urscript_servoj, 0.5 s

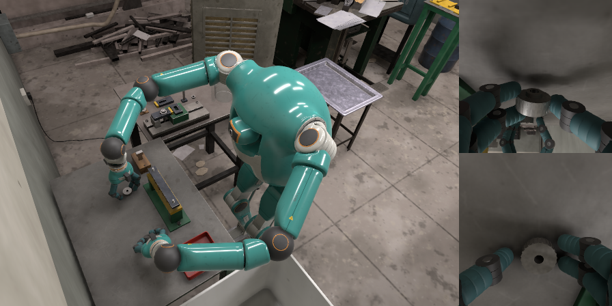R joints 90 41 -67 73 82 -89 -148, 572 -122 17, -1 -1 -100, -95 -31 1, 42, tips 0 -30 146, 12 29 147, -12 29 147. L joints 71 47 -47 69 -71 70 22, 586 98 26, 0 -72 -70, 100 -2 1, 22, tips 0 20 145, 12 -22 147, -12 -16 146. Torso joints 450. Base. Camera 699 645 1033, -41 -53 -74, -83 56 5
servoj([1.5741, 0.7088, -1.1694, 1.2760, 1.4318, -1.5569, -2.5766]) # right
rq_move(171) # right
set_thumb([0.000, -0.030, 0.146]) # right
set_index([0.012, 0.029, 0.147]) # right
set_middle([-0.012, 0.029, 0.147]) # right
servoj([1.2467, 0.8152, -0.8170, 1.1957, -1.2342, 1.2131, 0.3828]) # left
rq_move(211) # left
set_thumb([0.000, 0.020, 0.145]) # left
set_index([0.012, -0.022, 0.147]) # left
set_middle([-0.012, -0.016, 0.146]) # left
set_torso([0.450])
set_base([0.000, 0.000, 0.0000])

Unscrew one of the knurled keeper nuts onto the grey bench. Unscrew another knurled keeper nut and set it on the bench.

servoj([1.5737, 0.7067, -1.1703, 1.2721, 1.4328, -1.5581, -2.5789]) # right
set_thumb([0.000, -0.030, 0.145]) # right
set_middle([-0.012, 0.030, 0.147]) # right
servoj([1.2461, 0.8120, -0.8196, 1.1910, -1.2377, 1.2112, 0.3794]) # left
rq_move(161) # left
set_thumb([0.000, 0.033, 0.145]) # left
set_index([0.012, -0.034, 0.147]) # left
set_middle([-0.012, -0.031, 0.147]) # left
set_base([0.000, 0.000, -0.0003])
